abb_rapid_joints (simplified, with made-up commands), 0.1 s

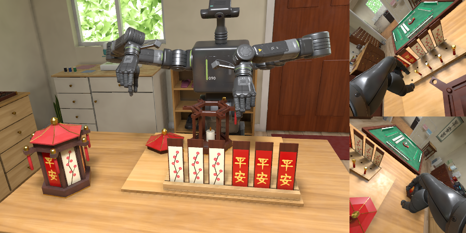R joints 123 66 -95 108 -100 76 -137, 510 -314 288, 6 0 -100, 100 1 6, 19, tips 15 23 124, 15 71 126, 7 43 74, -10 40 66, -22 39 60. L joints 116 32 -101 104 68 -75 76, 546 89 211, 5 1 -100, -100 0 -5, 18, tips 15 -24 124, 15 -70 125, 7 -43 74, -9 -40 65, -21 -39 59. Torso joints 240. Base. Camera 1505 74 589, -91 -21 -37, -20 98 -6
T_ROB_R: MoveAbsJ [123.2,65.9,-94.7,107.6,-100.0,76.2,-137.3], v10, fine, tool0;
T_ROB_R: g_MoveTo 18.9;
T_ROB_R: Set_thumb [14.8,23.4,124.2];
T_ROB_R: Set_index [15.0,71.2,125.9];
T_ROB_R: Set_middle [6.5,43.4,74.3];
T_ROB_R: Set_ring [-9.7,40.2,65.7];
T_ROB_R: Set_little [-21.6,39.0,59.6];
T_ROB_L: MoveAbsJ [115.6,31.8,-100.7,103.8,67.9,-75.0,76.5], v10, fine, tool0;
T_ROB_L: g_MoveTo 17.6;
T_ROB_L: Set_thumb [15.2,-24.0,124.4];
T_ROB_L: Set_index [15.5,-69.9,125.0];
T_ROB_L: Set_middle [6.7,-43.3,74.2];
T_ROB_L: Set_ring [-9.5,-39.6,64.7];
T_ROB_L: Set_little [-21.3,-38.9,59.4];
Set_torso [240.3];
Set_base [0.0,0.0,0.0];

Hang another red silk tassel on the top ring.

T_ROB_R: MoveAbsJ [123.5,65.9,-94.5,107.5,-99.7,76.5,-137.4], v20, fine, tool0;
T_ROB_R: g_MoveTo 18.6;
T_ROB_R: Set_thumb [15.0,23.4,124.2];
T_ROB_R: Set_index [14.4,70.0,125.6];
T_ROB_R: Set_middle [6.5,43.4,74.4];
T_ROB_R: Set_ring [-9.7,40.4,65.7];
T_ROB_R: Set_little [-21.4,39.0,59.6];
T_ROB_L: MoveAbsJ [111.7,29.8,-102.7,95.5,65.0,-69.0,73.0], v400, fine, tool0;
T_ROB_L: g_MoveTo 17.3;
T_ROB_L: Set_thumb [15.0,-24.1,124.4];
T_ROB_L: Set_index [15.4,-69.8,125.0];
T_ROB_L: Set_middle [6.6,-43.4,74.4];
T_ROB_L: Set_ring [-9.5,-40.3,65.4];
T_ROB_L: Set_little [-21.0,-38.9,59.3];
Set_torso [238.3];
Set_base [-0.1,0.1,0.0];
